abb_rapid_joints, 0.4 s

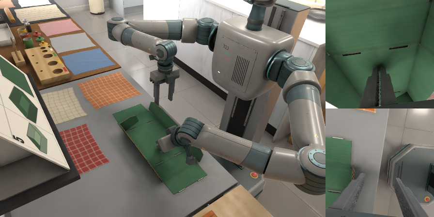R joints 89 41 -85 142 93 -93 15, 382 -158 823, -1 0 -100, -100 6 1, 66. L joints 84 42 -91 111 101 -55 -30, 553 51 799, -3 -58 -81, 100 -5 0, 4. Torso joints 550. Base. Camera 981 570 1549, -49 -60 -64, -79 61 4
T_ROB_R: MoveAbsJ [88.8,40.7,-85.0,142.0,93.0,-93.2,14.8], vmax, fine, tool0;
T_ROB_R: g_MoveTo 66.2;
T_ROB_L: MoveAbsJ [84.2,42.2,-91.0,110.9,101.0,-54.8,-29.9], vmax, fine, tool0;
T_ROB_L: g_MoveTo 4.4;
Set_torso [550.3];
Set_base [0.0,0.0,0.0];

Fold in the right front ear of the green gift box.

T_ROB_R: MoveAbsJ [88.5,40.7,-84.9,134.4,92.3,-93.6,7.3], vmax, fine, tool0;
T_ROB_L: MoveAbsJ [83.5,41.6,-91.8,110.4,99.8,-54.5,-29.6], vmax, fine, tool0;
T_ROB_L: g_MoveTo 7.2;
Set_torso [549.3];
